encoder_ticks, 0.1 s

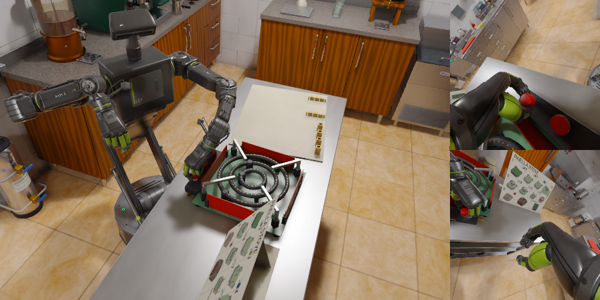R joints 130 67 -97 115 89 -85 49, 440 -284 1167, 0 0 -100, 100 0 0, 24, tips 15 28 125, 23 66 125, 6 66 125, -10 40 66, -22 39 59. L joints 89 9 -85 58 113 -69 -49, 543 -52 975, -1 4 -100, 7 100 4, 26, tips 15 -26 124, 24 -67 125, 6 -66 125, -10 -43 56, -22 -42 51. Torso joints 410. Base. Camera 1362 -597 1948, -58 49 -65, 63 78 3
3525,2808,941,3362,3058,1079,2602,24,15,28,125,23,66,125,6,66,125,-10,40,66,-22,39,59,3055,2154,1076,2708,3330,1259,1487,26,15,-26,124,24,-67,125,6,-66,125,-10,-43,56,-22,-42,51,410,0,0,2048

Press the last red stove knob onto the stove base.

3525,2807,941,3362,3058,1079,2603,24,14,27,125,23,66,125,6,66,125,-10,40,66,-21,39,59,3050,2153,1076,2705,3328,1260,1484,11,16,-41,120,23,-58,123,6,-60,123,-10,-44,56,-21,-41,52,410,0,0,2048
